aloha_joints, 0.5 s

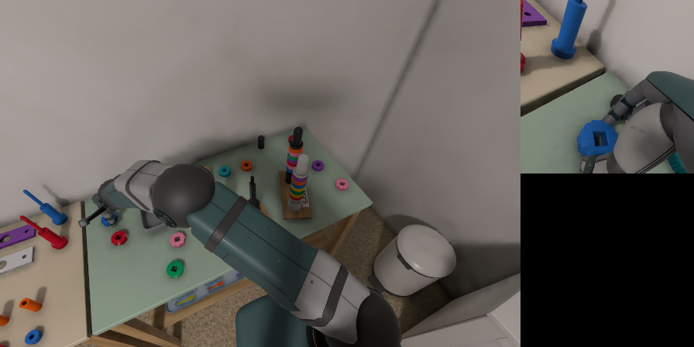R joints -53 60 71 9 21, 476 602 17, -13 19 -97, 81 59 0, 25, tips 15 18 124, 15 73 125, 6 44 66. Torso joints 544. Base. Camera 15 164 750, 62 -8 -78, -12 -99 0
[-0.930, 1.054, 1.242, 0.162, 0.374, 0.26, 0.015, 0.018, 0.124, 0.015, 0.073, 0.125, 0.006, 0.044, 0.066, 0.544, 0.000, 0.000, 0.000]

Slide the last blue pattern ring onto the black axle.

[-0.919, 1.028, 1.375, -0.043, 0.713, 0.11, 0.016, 0.028, 0.123, 0.016, 0.062, 0.123, 0.006, 0.045, 0.063, 0.544, 0.000, 0.000, 0.000]
